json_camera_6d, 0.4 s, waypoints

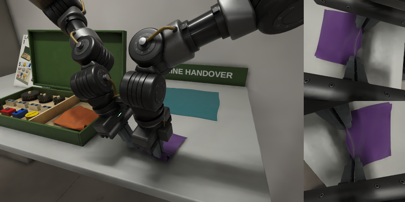R 18 135 512, 17 75 64, 47 -63 62, 5. L -58 118 553, 41 78 48, -47 63 -62, 3. Base. Camera 367, -2 -91 -42
{"right": {"position": [0.018, 0.135, 0.512], "rotation": [-0.867, -0.196, 0.459, 0.471, -0.627, 0.621], "gripper": 0.005}, "left": {"position": [-0.058, 0.118, 0.553], "rotation": [0.782, -0.029, -0.623, -0.471, 0.626, -0.621], "gripper": 0.003}, "base": [0.000, 0.000, 0.000]}

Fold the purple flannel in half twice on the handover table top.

{"right": {"position": [0.012, 0.139, 0.502], "rotation": [-0.866, -0.196, 0.460, 0.469, -0.635, 0.613], "gripper": 0.006}, "left": {"position": [-0.066, 0.122, 0.543], "rotation": [0.780, -0.027, -0.625, -0.469, 0.636, -0.613], "gripper": 0.000}, "base": [0.000, 0.000, 0.000]}
